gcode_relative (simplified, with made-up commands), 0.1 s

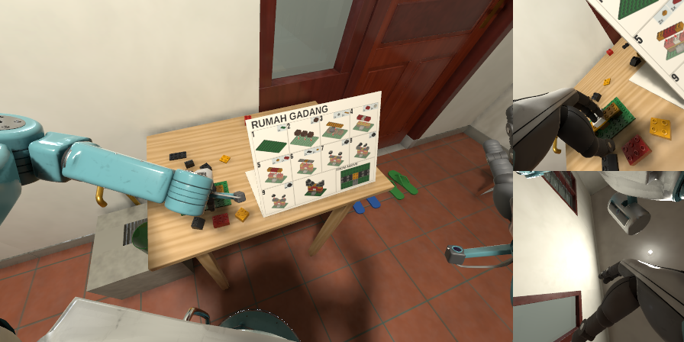R 377 -242 430, 90 21 38, -43 54 72, 96, tips 15 -12 123, 21 106 124, 4 106 125. L 422 187 96, 0 0 -100, -91 -42 0, 46, tips 15 -16 124, 21 -77 125, 4 -77 125. Base. Head 10 52. Camera 154 12 586, 61 10 -78, 17 -99 0

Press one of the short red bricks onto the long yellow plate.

T2 G91 G1 X-8.4 Y-7.8 Z-2.7
